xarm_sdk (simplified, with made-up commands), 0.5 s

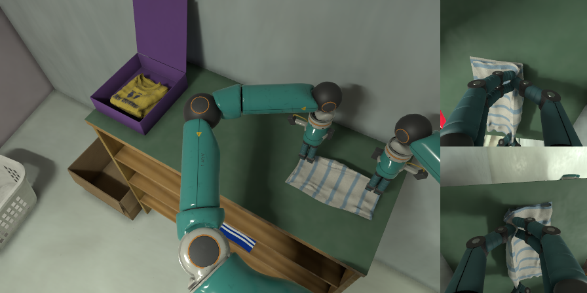R 546 5 893, -7 1 -100, -99 -8 7, 0, tips 0 -5 143, 12 6 144, -12 7 145. L 528 196 895, -6 -2 -100, 99 8 -6, 0, tips 0 4 142, 12 -5 144, -12 -5 144. Base. Camera -26 42 1758, 41 37 -83, 61 -79 -6
right.set_servo_cartesian([545.7, 4.9, 893.1, 175.8, 0.6, -85.4])
right.set_gripper_position(0)
right.move_thumb(0.0, -5.3, 142.6)
right.move_index(11.5, 5.8, 144.0)
right.move_middle(-11.5, 7.1, 144.6)
left.set_servo_cartesian([527.8, 196.2, 895.1, -176.3, 1.0, 94.7])
left.set_gripper_position(0)
left.move_thumb(0.0, 4.4, 142.1)
left.move_index(11.5, -5.1, 144.2)
left.move_middle(-11.5, -5.0, 144.1)
base.move(0.0, 0.0, 0.0)

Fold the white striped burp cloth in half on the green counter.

right.set_servo_cartesian([557.6, 6.2, 882.8, 175.0, 0.7, -85.3])
right.move_thumb(0.0, 16.3, 128.7)
right.move_index(11.5, -10.9, 135.3)
right.move_middle(-11.5, -10.6, 135.8)
left.set_servo_cartesian([539.3, 196.5, 882.3, -175.8, 0.9, 94.7])
left.set_gripper_position(3)
left.move_thumb(0.0, -16.6, 128.5)
left.move_index(11.5, 12.2, 135.3)
left.move_middle(-11.5, 11.8, 135.3)
base.move(0.0, 0.1, 0.0)
